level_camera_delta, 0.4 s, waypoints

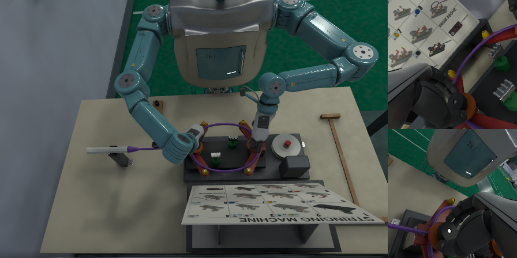R -62 791 361, 1 100 0, 45 -1 90, 35, tips 15 22 125, 24 72 125, 7 71 126. L 153 789 361, -1 100 0, 18 0 98, 35, tips 15 -22 125, 24 -72 125, 6 -72 125. Base. Camera 972, -8 88 47, 100 9 0

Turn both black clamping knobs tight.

R500500500500531502480t501515497i499494499m500492498 L500500499500531499480t501485496i499506499m500507498 B500500500
